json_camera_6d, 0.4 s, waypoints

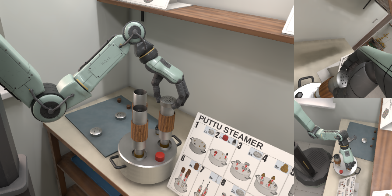R 76 7 905, -2 89 46, 96 14 -23, 48, tips 21 23 148, 27 89 150, 5 91 150, -16 83 145. Base. Camera 752, 3 -87 -49
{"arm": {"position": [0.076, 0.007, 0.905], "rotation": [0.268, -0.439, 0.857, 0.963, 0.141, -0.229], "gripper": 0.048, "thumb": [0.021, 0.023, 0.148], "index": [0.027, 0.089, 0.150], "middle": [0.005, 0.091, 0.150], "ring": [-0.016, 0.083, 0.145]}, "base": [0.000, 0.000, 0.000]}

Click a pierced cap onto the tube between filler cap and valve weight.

{"arm": {"position": [0.075, 0.001, 0.901], "rotation": [0.268, -0.440, 0.857, 0.963, 0.144, -0.227], "gripper": 0.032, "thumb": [0.024, 0.065, 0.134], "index": [0.026, 0.063, 0.143], "middle": [0.006, 0.075, 0.146], "ring": [-0.016, 0.083, 0.145]}, "base": [0.000, 0.000, 0.000]}
